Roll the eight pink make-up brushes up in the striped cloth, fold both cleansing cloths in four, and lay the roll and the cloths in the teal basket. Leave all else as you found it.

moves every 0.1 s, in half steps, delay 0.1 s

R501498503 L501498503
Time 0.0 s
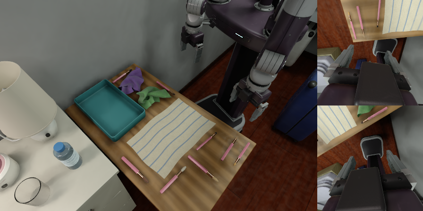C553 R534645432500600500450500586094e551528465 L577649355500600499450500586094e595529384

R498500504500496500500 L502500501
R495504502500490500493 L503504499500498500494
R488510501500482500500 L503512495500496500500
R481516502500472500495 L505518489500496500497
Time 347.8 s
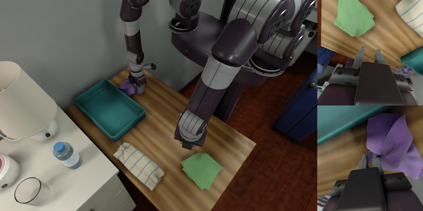C553 R469696422497600498444500583013e480570428 L525665329506598520405500531034e548548341

R503502499500500500495
hold
R504502502498500499497
R504502502
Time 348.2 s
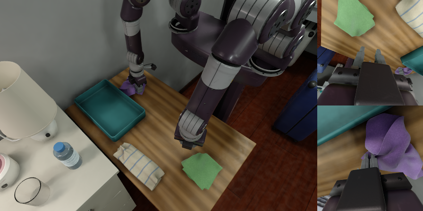C553 R469696422497600498444500583000e480570428 L525665329506598520405500531034e548548341

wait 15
R504504502
hold
R504502502
R504502502501500498500
hold
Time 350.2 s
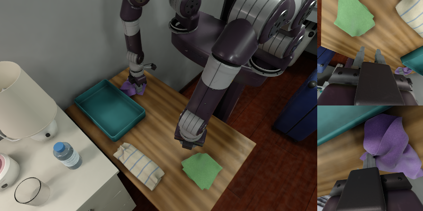C553 R469696422497600497444501583000e480570428 L525665329506598520405500531034e548548341

hold
hold
hold
hold
hold
hold
hold
hold
hold
hold
hold
hold
hold
hold
hold
R504504502
hold
R504502502
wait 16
R508498497501498498511
R512494495504494497528
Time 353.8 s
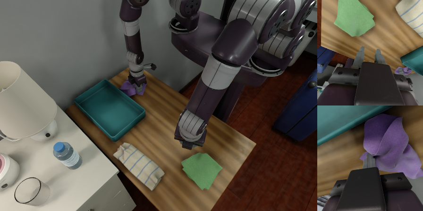C553 R469696422498600498444501583000e480570427 L525665329506598520405500531034e548548341

R512494490504492497500
R512498490504494497500
R507500495
R504498497501498498500
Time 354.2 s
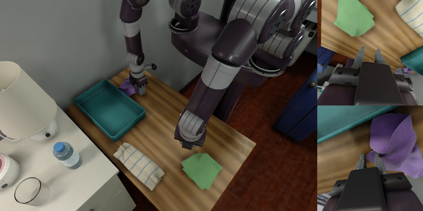C553 R472695420500600500440499580028e480569424 L525665329506598520405500531034e548548341

hold
R502500501
hold
hold
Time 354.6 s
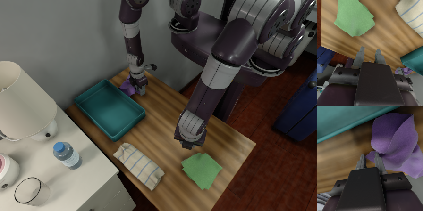C553 R472695420500600501439500580028e479569424 L525665329506598520405500531034e548548341

R500496504501500503500
R500494509502500505500
R501496507502500505500
hold
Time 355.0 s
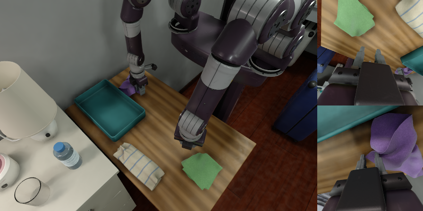C553 R471695421498600501439498580028e484569426 L525665329506598520405500531034e548548341

hold
hold
R502500501
R502502501
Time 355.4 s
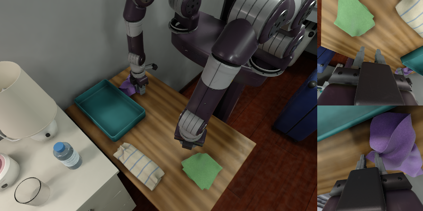C553 R471695421498600502439497580028e484569426 L525665329506598520405500531034e548548341

R502504501
R502504501
R502504501
R502504501
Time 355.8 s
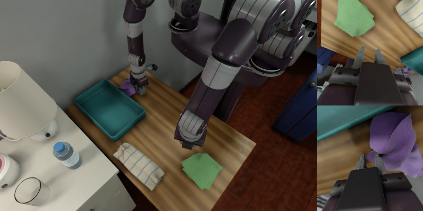C553 R471696421498600502439497580028e484570426 L525665329506598520405500531034e548548341

R502504501500500500497
R502506501500500500496
R502504501500500500495
hold
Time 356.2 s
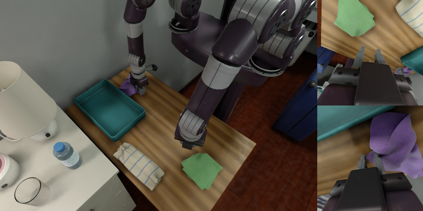C553 R471696421497600502440497580022e484571426 L526665329506598520405500531034e547548341

R502504501498500499497
hold
hold
hold
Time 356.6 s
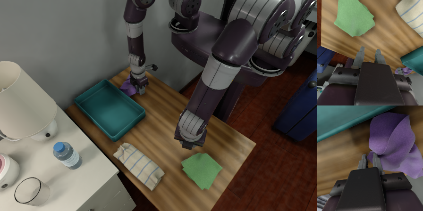C553 R471696421497600501440497580019e484571426 L525665329506598520405500531034e547548341

R504504502501500498496
hold
hold
hold
R504504502498500499496
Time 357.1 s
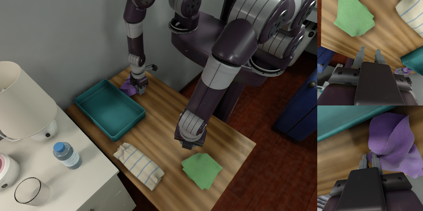C553 R471696421497600502440497580016e484571426 L525665329506598520405500531034e548548341

hold
hold
hold
R504504502500500500495
